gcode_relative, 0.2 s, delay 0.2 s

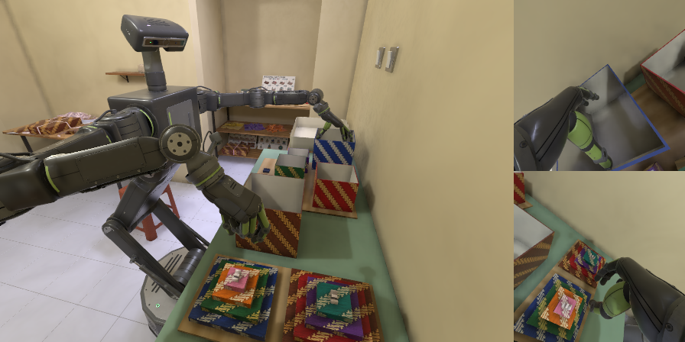R 454 -382 238, -1 0 -100, 100 0 -1, 38, tips 15 20 124, 24 74 126, 6 73 125, -10 40 66, -22 39 60. L 660 374 188, 0 -1 -100, -100 5 0, 96, tips 4 20 118, 21 -106 124, 3 -134 117, -13 -107 122, -28 -104 102. Base. Camera 574 -729 581, -22 85 -47, 97 25 0

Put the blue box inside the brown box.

T1 G91 G1 X0.0 Y0.0 Z0.0 A0.0 B0.0 C0.0 S37.8
T2 G91 G1 X-5.9 Y-14.3 Z32.7
